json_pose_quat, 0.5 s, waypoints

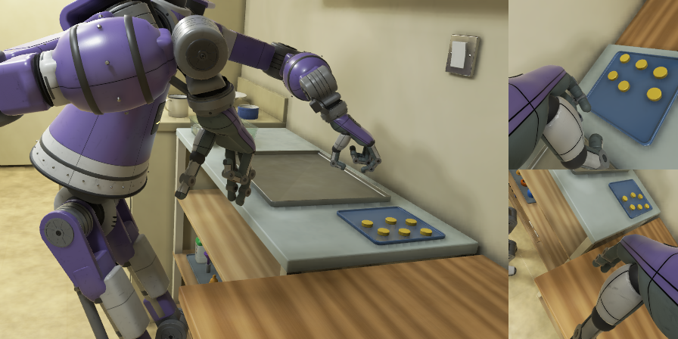R 236 -382 178, -15 -22 -96, 56 79 -26, 96, tips 15 -12 123, 23 106 124, 6 106 125, -10 40 66. L 491 90 96, -1 0 -100, -100 7 1, 21, tips 16 -22 106, 17 -72 108, 6 -44 75, -10 -40 66. Base. Camera 360 -1107 441, -8 95 -29, 99 11 7
{"right": {"position": [0.236, -0.382, 0.178], "rotation": [0.039, -0.302, -0.944, 0.127], "gripper": 0.096, "thumb": [0.015, -0.012, 0.123], "index": [0.023, 0.106, 0.124], "middle": [0.006, 0.106, 0.125], "ring": [-0.010, 0.040, 0.066]}, "left": {"position": [0.491, 0.090, 0.096], "rotation": [0.002, 0.683, -0.731, -0.003], "gripper": 0.021, "thumb": [0.016, -0.022, 0.106], "index": [0.017, -0.072, 0.108], "middle": [0.006, -0.044, 0.075], "ring": [-0.010, -0.040, 0.066]}, "base": [0.000, 0.000, 0.000]}

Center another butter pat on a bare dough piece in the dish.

{"right": {"position": [0.237, -0.382, 0.178], "rotation": [0.038, -0.304, -0.944, 0.125], "middle": [0.005, 0.106, 0.125]}, "left": {"position": [0.527, -0.007, 0.052], "rotation": [0.001, 0.677, -0.736, 0.002], "gripper": 0.022, "thumb": [0.016, -0.021, 0.106], "index": [0.017, -0.071, 0.107], "middle": [0.006, -0.044, 0.074]}}
